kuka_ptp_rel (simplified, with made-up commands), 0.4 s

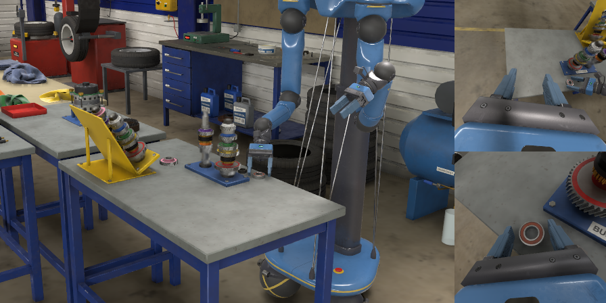R joints -24 -7 94 22 -43 150, 484 23 22, 54 51 -67, 69 -72 0, 70. L joints 49 2 142 51 -106 146, 427 366 332, 77 -24 -59, -29 -96 0, 55. Torso joints 705. Base. Camera 2038 1685 815, -61 -73 -30, -77 64 1

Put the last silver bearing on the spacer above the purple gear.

R: PTP_REL {A1 0.03, A2 0.07, A3 -0.29, A4 0.14, A5 0.20, A6 -0.16}
R: GRIP(29.9)
